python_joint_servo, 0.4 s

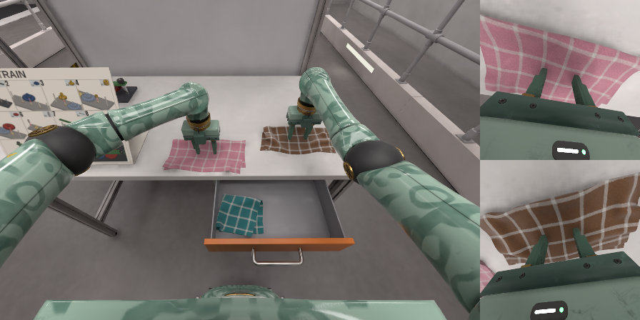R joints 69 5 -23 39 63 -121 52, 640 -222 872, -1 -2 -100, 0 -100 2, 50. L joints 79 20 -80 71 106 -105 82, 565 121 872, 0 -1 -100, 0 -100 1, 50. Torso joints 318. Base. Head 0 52. Camera 149 0 1347, 62 0 -79, 0 -100 0
right.servo_j([1.207, 0.089, -0.401, 0.676, 1.105, -2.116, 0.903])
right.gripper.move(0.050)
left.servo_j([1.380, 0.353, -1.404, 1.233, 1.847, -1.826, 1.436])
left.gripper.move(0.050)
torso.move(0.318)
base.move(0.000, 0.000, 0.000)
head.move(0.001, 0.906)

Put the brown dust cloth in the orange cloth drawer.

right.servo_j([1.208, 0.086, -0.414, 0.640, 1.085, -2.063, 0.870])
left.servo_j([1.363, 0.346, -1.403, 1.213, 1.825, -1.805, 1.414])
